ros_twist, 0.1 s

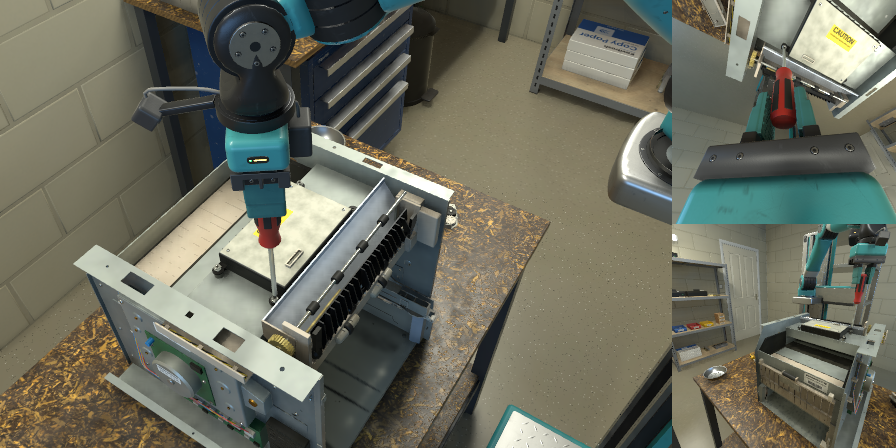R 586 327 498, 0 0 -100, 62 -78 0, 27. Camera 278 664 941, 38 -57 -73, -83 -55 0

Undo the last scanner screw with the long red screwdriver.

twist: {linear: {x: -0.002, y: 0.009, z: 0.001}, angular: {x: 0.00, y: 0.00, z: -2.08}}
gripper: {position: 0.017}
